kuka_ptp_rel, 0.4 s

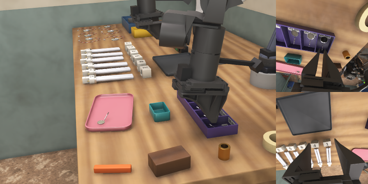R joints 23 2 104 75 89 19, 268 -195 117, -3 0 -100, -6 100 1, 75. L joints 21 -6 128 49 93 21, 267 211 39, 15 0 -99, 0 100 0, 13. Camera 529 770 368, -16 -90 -40, -98 20 -5

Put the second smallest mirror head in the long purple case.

L: PTP_REL {A1 -1.01, A2 11.73, A3 -21.10, A4 10.66, A5 -1.43, A6 11.53}
L: GRIP(28.1)
